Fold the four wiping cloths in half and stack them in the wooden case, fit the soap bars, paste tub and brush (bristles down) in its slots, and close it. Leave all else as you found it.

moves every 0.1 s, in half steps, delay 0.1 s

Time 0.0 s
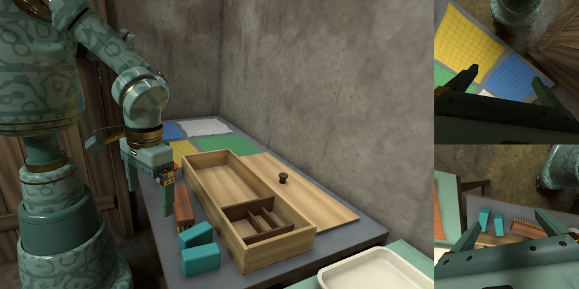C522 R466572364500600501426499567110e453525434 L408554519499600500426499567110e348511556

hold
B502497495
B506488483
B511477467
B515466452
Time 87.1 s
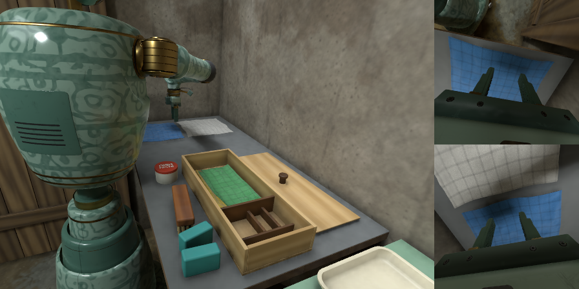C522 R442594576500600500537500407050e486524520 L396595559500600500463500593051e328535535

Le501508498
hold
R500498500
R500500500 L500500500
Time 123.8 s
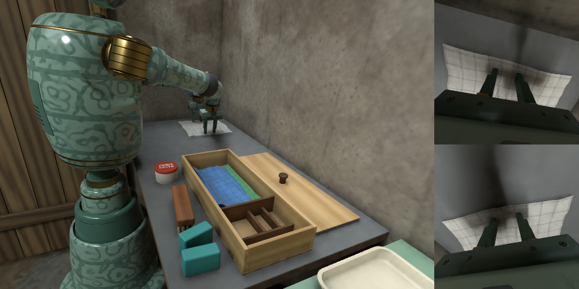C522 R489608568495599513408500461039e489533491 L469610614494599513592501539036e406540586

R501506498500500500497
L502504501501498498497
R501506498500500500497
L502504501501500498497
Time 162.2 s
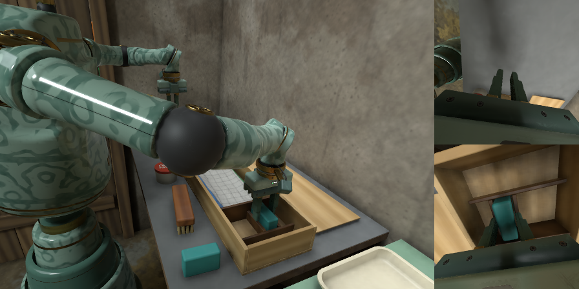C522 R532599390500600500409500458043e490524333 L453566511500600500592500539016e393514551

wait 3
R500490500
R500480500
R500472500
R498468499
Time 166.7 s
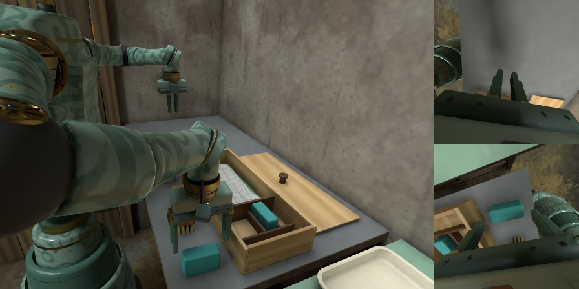C522 R493592357500600500406500466096e462515294 L453566511500600500592500539016e393514551

R498520499
R498520499499502502500
R500518500
R500516500e507498504
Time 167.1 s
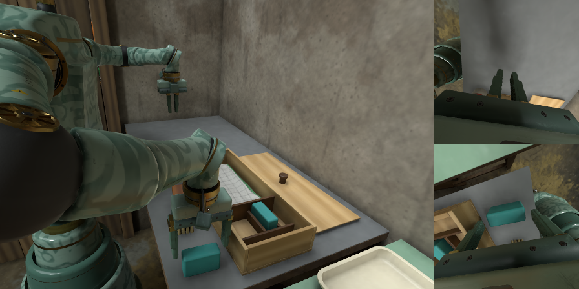C522 R493596357500600500406500467096e463516295 L453566511500600500592500539016e393514551

R498516499
R500512500
hold
hold
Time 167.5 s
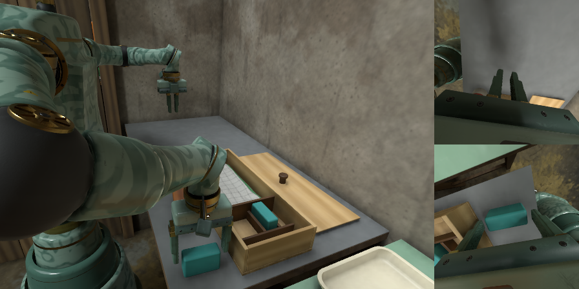C522 R493599357500600500406499467096e464516296 L453566511500600500592500539016e393514551

hold
R498500499500500500494
hold
hold
R500498500500500500494
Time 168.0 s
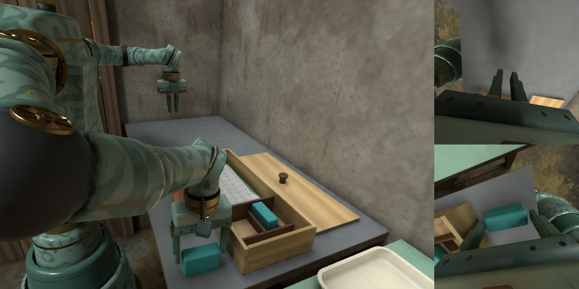C522 R493599357499600500406499467090e464516296 L453566511500600500592500539016e393514551

hold
R500498500500500500494
hold
R498500499500500500494
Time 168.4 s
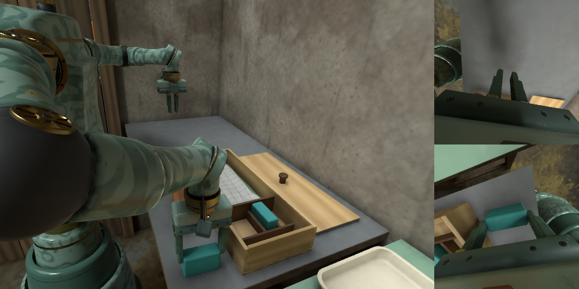C522 R493599357499600500406499467080e464516296 L453566511500600500592500539016e393514551

hold
hold
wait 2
R498490499
R498482499
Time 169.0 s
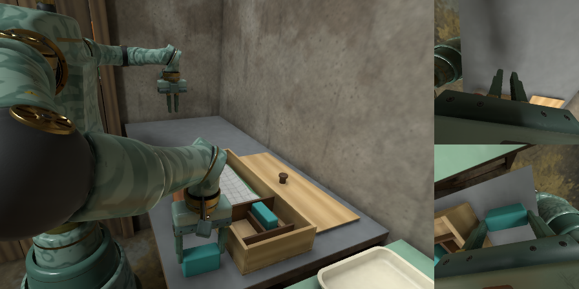C522 R493599357499600500406499467079e464516296 L453566511500600500592500539016e393514551

R500474500
R501470503
R501466503
R502466501
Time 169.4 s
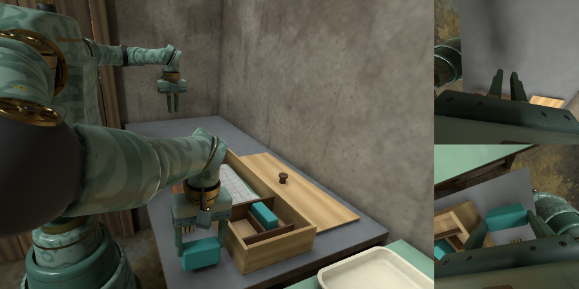C522 R493594357500600500406499467079e463515295 L453566511500600500592500539016e393514551

R503464502500506500500
R504460505500514500500
R508456507500518500500
R513454510500518500500
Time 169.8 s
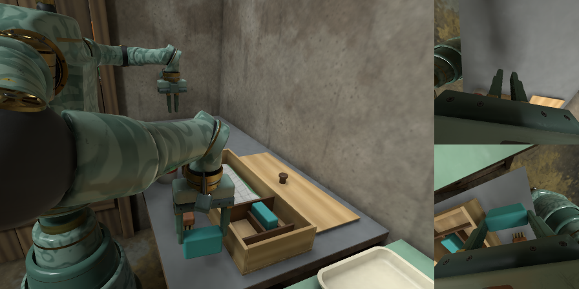C522 R494586358500600500404499473079e462513294 L453566511500600500592500539016e393514551

R518456513500518500500
R519460516500520500500
R519474516500522500500
R520484517500522500500
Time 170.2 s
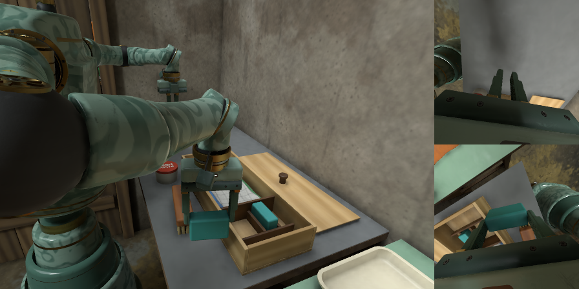C522 R498578360499600500401499487079e465511296 L453566511500600500592500539016e393514551

R520492517500522500500
R522496518501524498500
R523496520501526498500
R525496521500526500500
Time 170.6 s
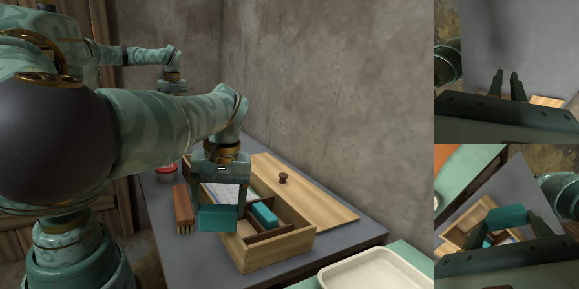C522 R502576364500600500400500504079e469511299 L453566511500600500592500539016e393514551

R525496521500526500500
R525496521500526500500
R525496524501526498500
R528498523500526500500
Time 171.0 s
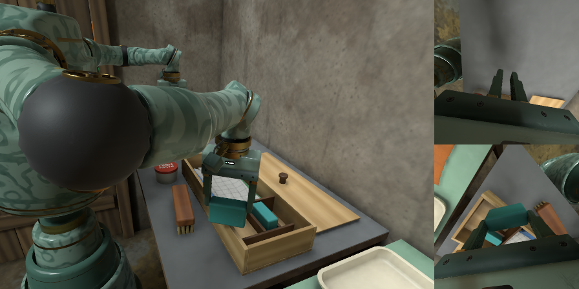C522 R508576368499600500403499523079e474511303 L453566511500600500592500539016e393514551

R530498524500526500500
R529496526500526500500e525490528
R529496526499526497500
R531496527499526497500
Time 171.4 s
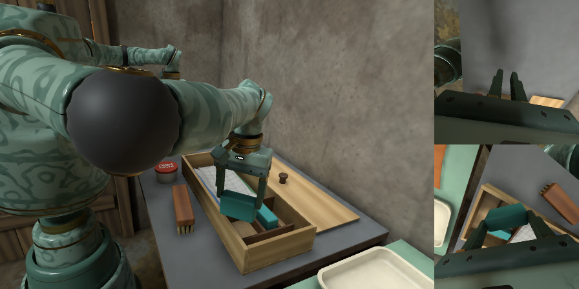C522 R514575374499600500409499541079e479511309 L453566511500600500592500539016e393514551

R531498527500526500500
R532498525500526500500
R530498524500526500500
R530498524501526498500
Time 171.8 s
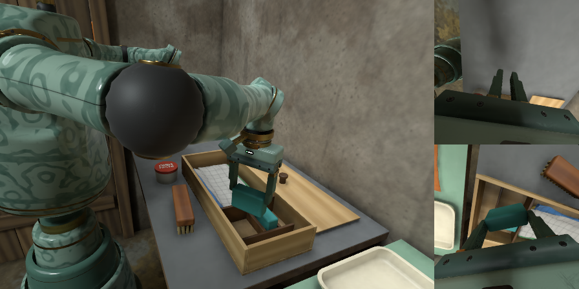C522 R520575380499600500419500558079e484510316 L453566511500600500592500539016e393514551

R530498524501524498500
R530498524501524498500
R530498524500524500500
R533498524500522500500
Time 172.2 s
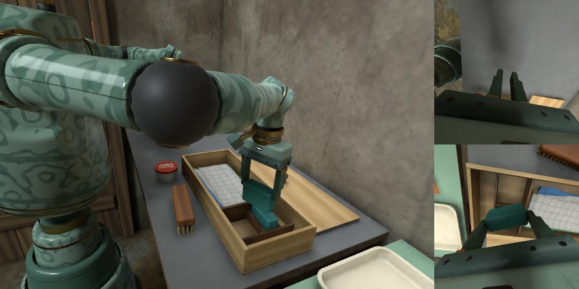C522 R527575385500600500431500572079e488509323 L453566511500600500592500539016e393514551

R534500525500522500500
R534500525501520498500
R534502522501520498500
R532502521501518498500
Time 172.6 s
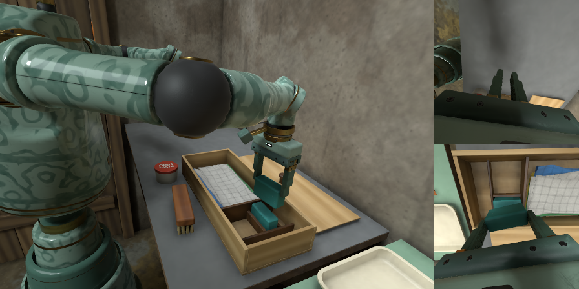C522 R534576390499600500443499582079e491510330 L453566511500600500592500539016e393514551

R527504518498518499500
R523506516498516499500
R519506511500514500500
R514508508501512498500
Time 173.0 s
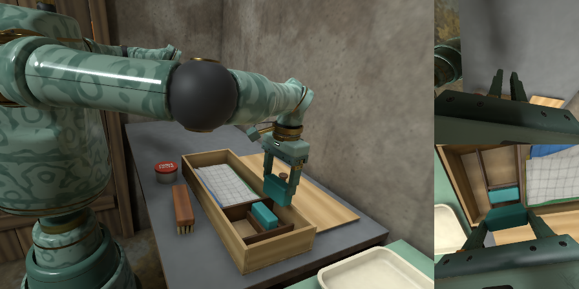C522 R540577394499600500453500588079e494510337 L453566511500600500592500539016e393514551

R510514503501510498500
R506518501500506500500
hold
R500502500
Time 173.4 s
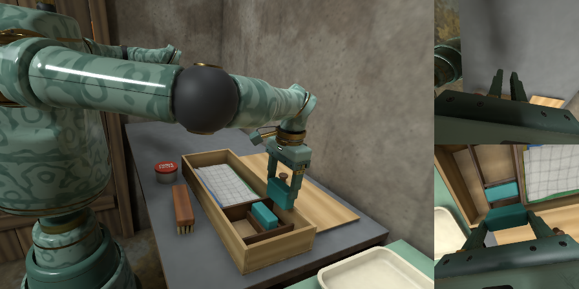C522 R542580395499600500459499591079e494512340 L453566511500600500592500539016e393514551

hold
hold
hold
R498502499
R498504496500502500500
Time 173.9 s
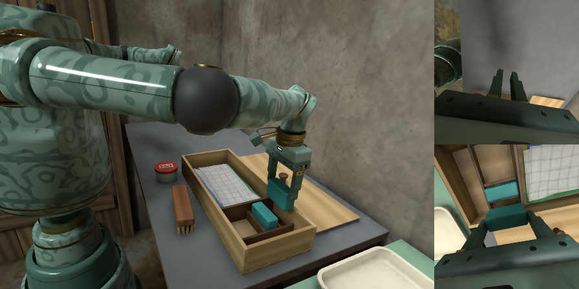C522 R542581395500600500459500591079e494512340 L453566511500600500592500539016e393514551

R498508496
R498510496
R498512499
R500510500
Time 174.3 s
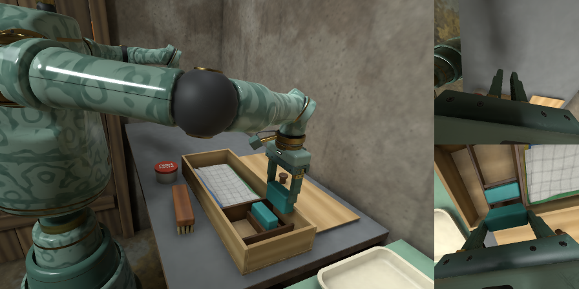C522 R542583394499600500460500591079e494513340 L453566511500600500592500539016e393514551

R500510500
R498512499
R498510499
R500508500
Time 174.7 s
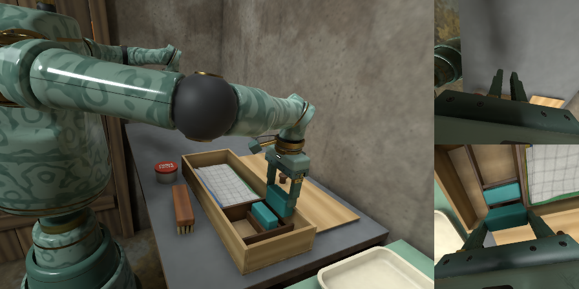C522 R542586394499600500460500591079e494515340 L453566511500600500592500539016e393514551

hold
hold
hold
R498502499
R498508499
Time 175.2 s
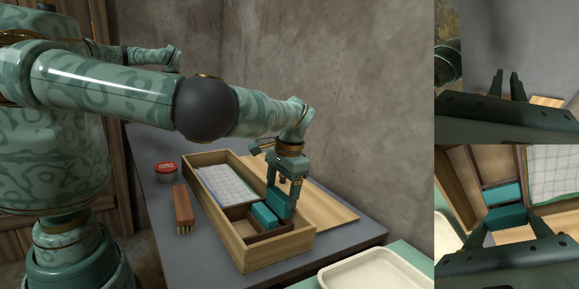C522 R542587394499600500460500591079e494516341 L453566511500600500592500539016e393514551

R498512499
R498514499
R498514499
R500514500
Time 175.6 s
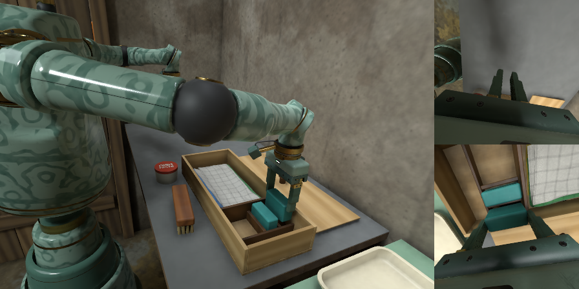C522 R542589394499600500460499592079e494517341 L453566511500600500592500539016e393514551

R500512500
R500510500
R498506499
hold
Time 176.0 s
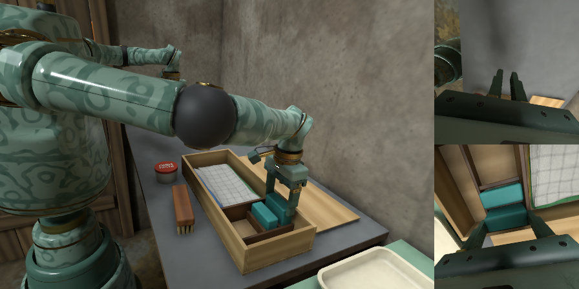C522 R542592394499600500460499591079e494519342 L453566511500600500592500539016e393514551

hold
hold
R500500500
R500502500
R497504501
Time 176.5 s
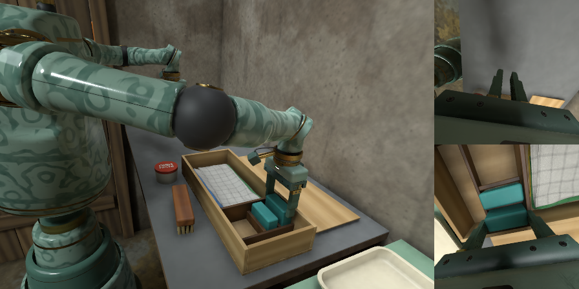C522 R542593394499600500460499592079e494519342 L453566511500600500592500539016e393514551

R497504501
R498504499
hold
hold
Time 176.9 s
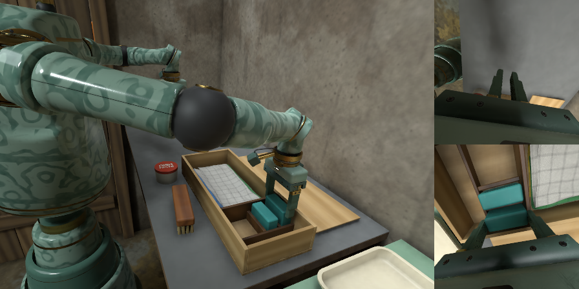C522 R542593394500600501460499592079e494519342 L453566511500600500592500539016e393514551

R498500499
R498496499
hold
hold
hold
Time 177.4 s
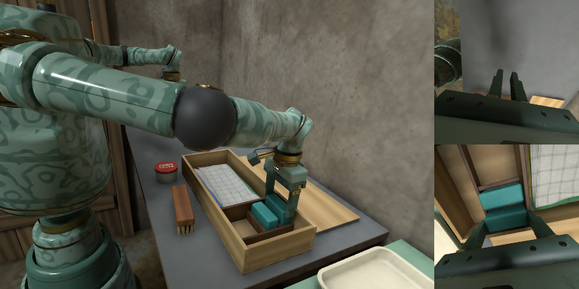C522 R542593394499600500460499591079e494519342 L453566511500600500592500539016e393514551

R500498500500500500517
hold
hold
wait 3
R498484499500500500504
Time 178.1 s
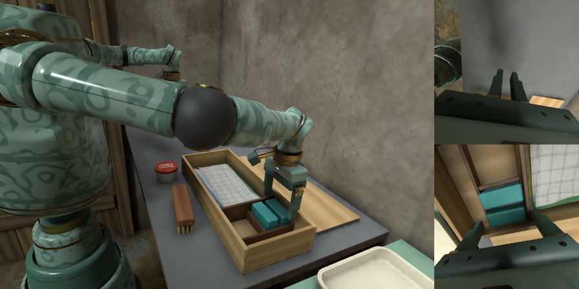C522 R542593394500600500460499591096e494519342 L453566511500600500592500539016e393514551

R498470499
R500464500
R499466502
R496472502
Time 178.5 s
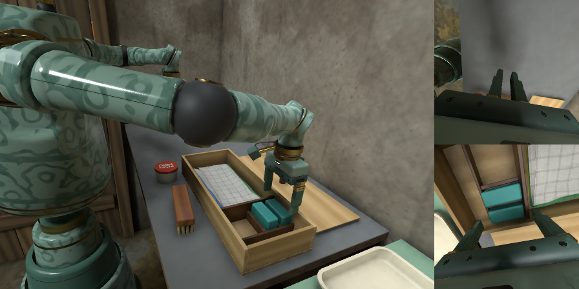C522 R542588394500600500460499591100e494517341 L453566511500600500592500539016e393514551

R490478506500498500500
R479480513500496500500
R468482523500496500500e501480498
R458484533500496500500
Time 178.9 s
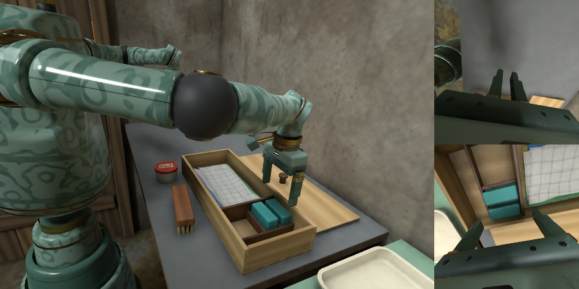C522 R540583395500600500458500591100e494514340 L453566511500600500592500539016e393514551

R449484540500496500500
R443486543500496500500
R439488545500496500500
R437494544501494503500
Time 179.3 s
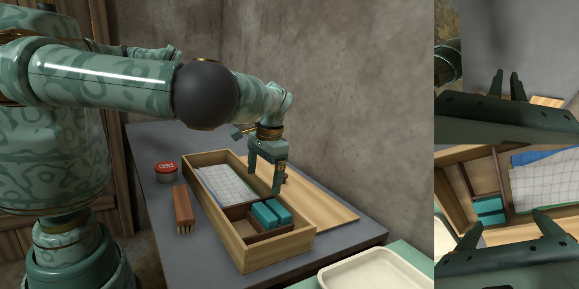C522 R530580403500600500456500590100e494510340 L453566511500600500592500539016e393514551

R441496542501494503500
R442498540500494500500
R442498540500494500500
R442500540500492500500
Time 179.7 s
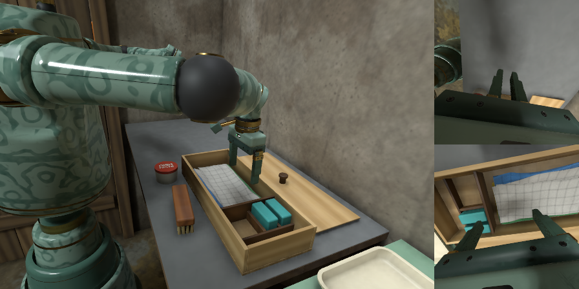C522 R517579412500600500452500588100e495509344 L453566511500600500592500539016e393514551

R442500540502492501500
R443502538502492501500
R440502539499492502500
R440502539499494502500
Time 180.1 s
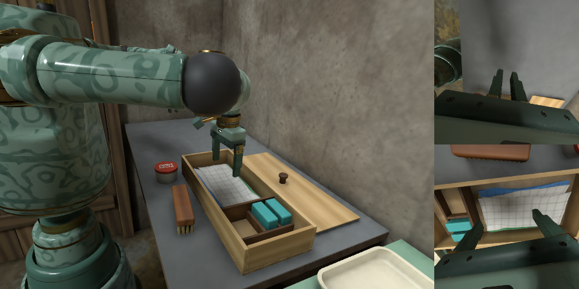C522 R505579420500600501447500585100e496509349 L453566511500600500592500539016e393514551

R439500541500494500500
R440502539502492501500
R441502537502492501500
R442502536500492500500
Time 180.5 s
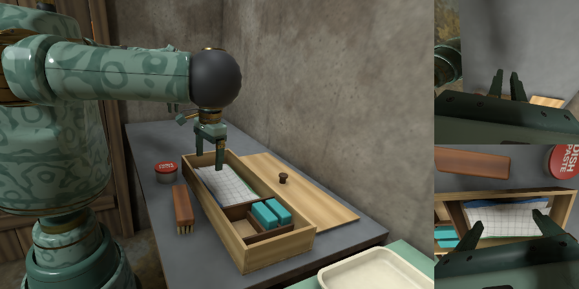C522 R492580428500600500443500582100e497508357 L453566511500600500592500539016e393514551

R445502535500494500500
R446504533500494500500
R447504532500494500500
R448504530500494500500
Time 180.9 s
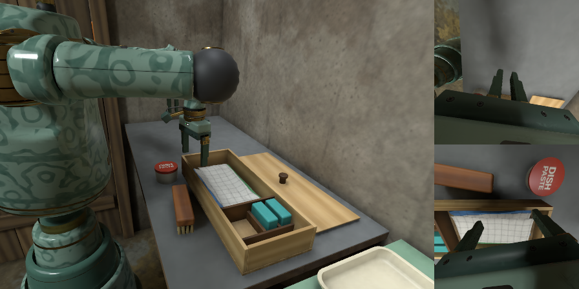C522 R481581436500600500439500579100e496508366 L453566511500600500592500539016e393514551

R451504529502494501500
R454508527502494501500
R458510524500494500500
R459514522
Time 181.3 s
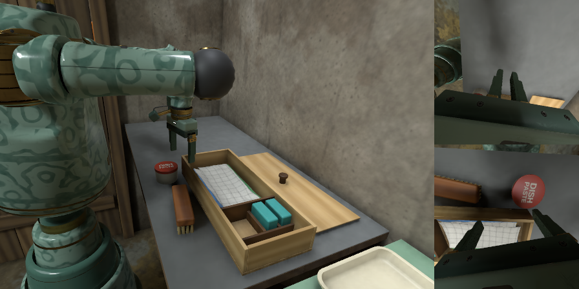C522 R470582442500600500436500577100e495509375 L453566511500600500592500539016e393514551

R462518522500496500500
R464518518
R468518516502496501500
R471516513
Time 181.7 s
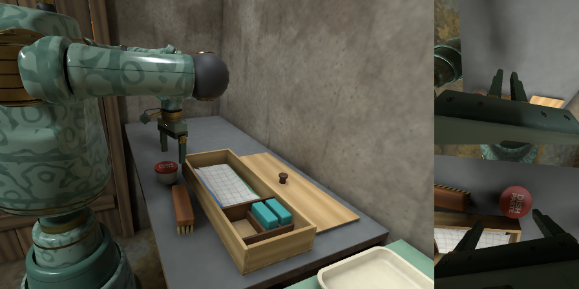C522 R462586446500600500434500575100e493511383 L453566511500600500592500539016e393514551

R477514512500498500500
R487508506
hold
R498498499
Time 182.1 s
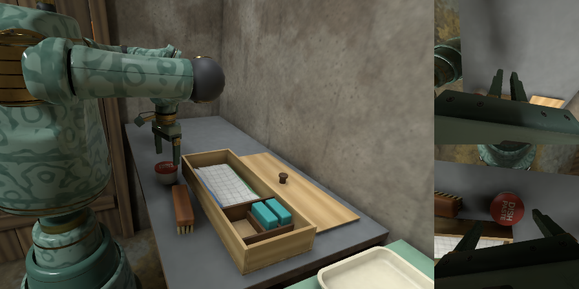C522 R457589449500600500432500574100e491513387 L453566511500600500592500539016e393514551

hold
hold
hold
R500504500
R500510500
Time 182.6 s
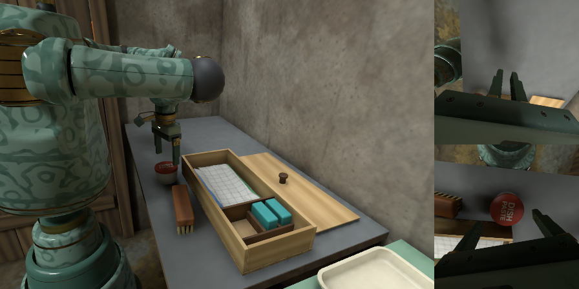C522 R457589449500600500432500574100e491513387 L453566511500600500592500539016e393514551

R498514499
R497514498
R497516498
R498520499
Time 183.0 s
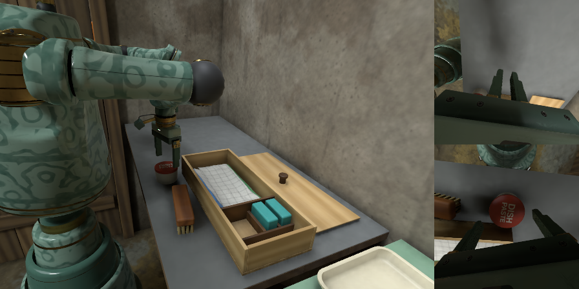C522 R457591449500600500432500574100e491515387 L453566511500600500592500539016e393514551

R498520499
R497520501
R497518501501498498500
R498516499
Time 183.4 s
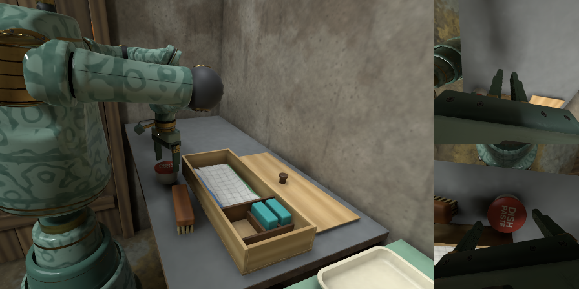C522 R457596449500600500432500574100e491518388 L453566511500600500592500539016e393514551

R498514499
R498512499
R498506499
hold
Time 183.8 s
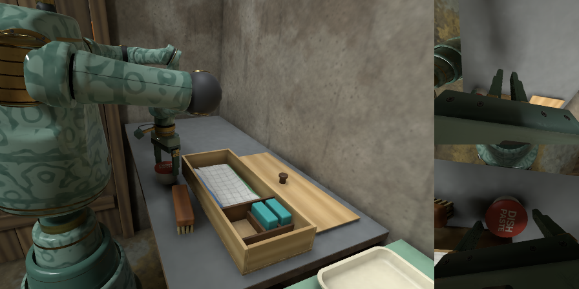C522 R456599449500600500432500573100e490520388 L453566511500600500592500539016e393514551

hold
R500498500500500500496
hold
hold
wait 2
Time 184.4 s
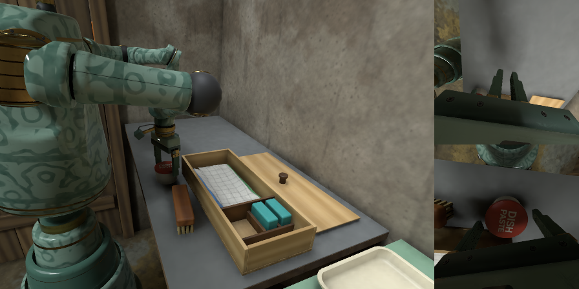C522 R456599449500600500432500573100e490520388 L453566511500600500592500539016e393514551

R498500499500500500496
hold
R498500499500500500496
hold
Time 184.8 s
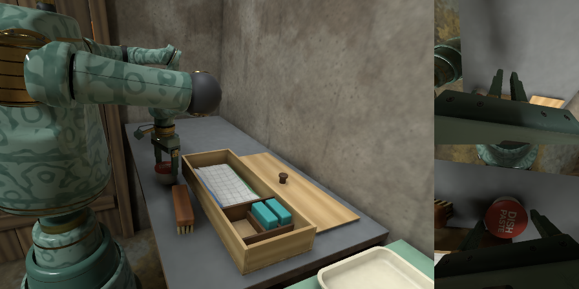C522 R456599449500600500432500573089e490520388 L453566511500600500592500539016e393514551

R500498500500500500496
hold
R500498500500500500496
hold
